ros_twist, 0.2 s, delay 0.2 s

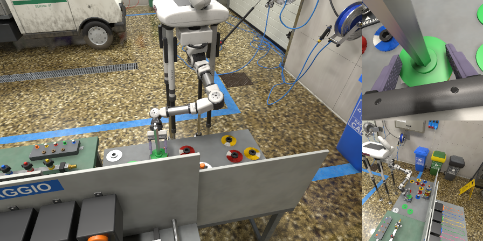R 713 -344 114, 78 -9 -62, -12 -99 -1, 72. Base. Camera 1588 -380 1079, -75 15 -65, 21 98 -2

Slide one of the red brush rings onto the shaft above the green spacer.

twist: {linear: {x: -0.100, y: 0.035, z: 0.030}, angular: {x: 0.00, y: 0.00, z: 0.04}}
gripper: {position: 0.072}
cmd_vel: {linear: {x: 0.000, y: 0.000}, angular: {z: 0.00}}
